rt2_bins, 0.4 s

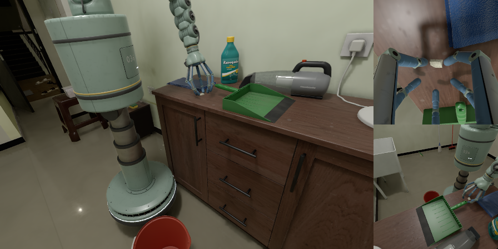R 422 137 821, 22 -25 -94, 95 -17 27, 62, tips 0 -36 191, 34 -11 191, 22 31 192, -22 31 191, -36 -12 191. Camera 499 -724 1129, -18 85 -50, 98 15 -9

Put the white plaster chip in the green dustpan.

0 129 128 126 128 128 128 189 128 134 128 123 130 128 125 124 128 131 124 128 132 129 128
